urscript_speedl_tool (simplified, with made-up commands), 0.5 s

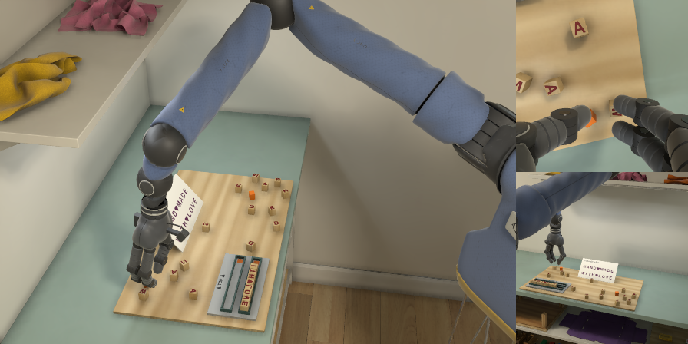R -240 1041 1094, -10 99 -3, -43 -7 -90, 22, tips 0 -23 176, 15 21 178, -15 22 178. Base. Camera 1920, 0 57 82, 100 -1 0

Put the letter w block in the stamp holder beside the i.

speedl(in_tool([-0.029, 0.033, 0.040, 0.03, -0.04, 0.44]), a=5)
rq_move(218)
set_thumb([0.000, 0.000, 0.000])
set_index([0.000, 0.000, 0.000])
set_middle([0.000, 0.000, 0.000])
set_base([0.000, 0.000, 0.000])
